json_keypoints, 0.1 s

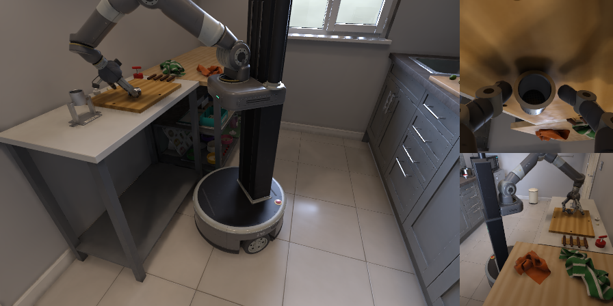R 511 -252 913, -49 -28 -83, 41 -91 7, 57, tips 0 -43 176, 30 120 161, 0 38 178, -30 124 157. Base. Camera 479 989 1315, -32 -76 -56, -93 38 1
{"arm": {"points": [569.4, -218.6, 1012.4, 495.3, -216.9, 910.4, 526.7, -287.3, 915.7], "thumb": [0.0, -42.8, 176.0], "index": [30.3, 120.2, 160.9], "middle": [0.0, 37.8, 178.3], "ring": [-30.3, 124.4, 157.3]}, "base": [0.0, 0.0, 0.000]}

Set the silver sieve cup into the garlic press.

{"arm": {"points": [569.4, -218.7, 1012.5, 497.0, -220.6, 910.7, 525.2, -283.8, 915.5], "thumb": [0.0, -37.8, 176.0], "index": [30.3, 124.8, 156.5], "middle": [0.0, 32.8, 178.3], "ring": [-30.3, 125.6, 156.6]}, "base": [0.0, 0.0, -0.001]}
